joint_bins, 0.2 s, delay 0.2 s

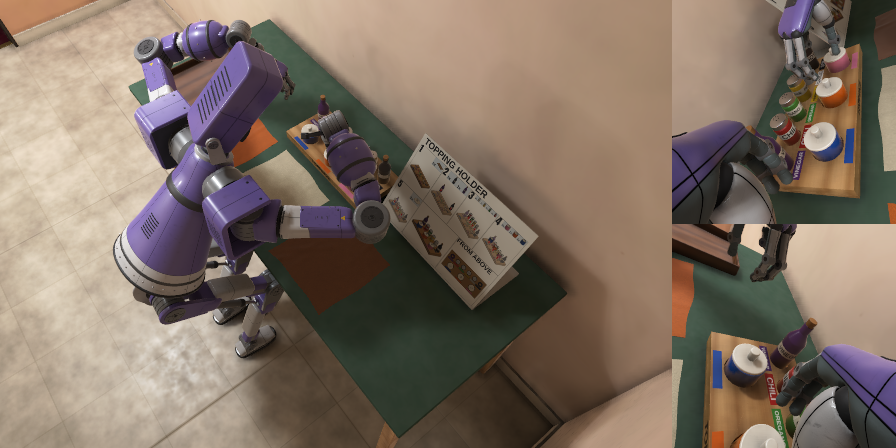R joints 121 44 -73 123 80 -69 24, 468 -29 127, 1 0 -100, 57 82 0, 57, tips 15 11 124, 24 83 125, 6 83 125, -10 40 66. L joints 124 80 -72 121 105 -67 -12, 453 239 148, 0 0 -100, -61 80 -1, 52, tips 15 -13 124, 24 -80 125, 6 -80 126, -10 -40 66. Torso joints 277. Base. Camera -140 -892 1367, 31 42 -85, 80 -60 -1

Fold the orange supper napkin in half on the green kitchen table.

128 127 132 126 146 125 103 152 128 128 128 128 128 128 128 128 128 128 128 128 128 128 128 128 128 128 128 139 128 128 128 128 128 128 128 128 128 128 128 128 128 128 128 128
